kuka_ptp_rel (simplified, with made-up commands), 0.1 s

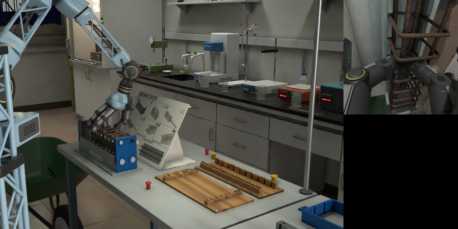R joints 7 44 -36 111 45 58 153, 551 -265 131, -5 33 -94, -70 66 27, 1, tips 0 -13 175, 30 101 174, 0 11 178, -30 95 177. Torso joints 609. Base. Camera -1214 -828 621, 96 16 -23, 16 -99 0

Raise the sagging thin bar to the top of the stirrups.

PTP_REL {A1 -0.21, A2 0.01, A3 0.01, A4 -0.20, A5 -0.01, A6 0.11, A7 0.33}
GRIP(0.0)
SET_index({index_x 0.0, index_y -1.4, index_z 0.7})
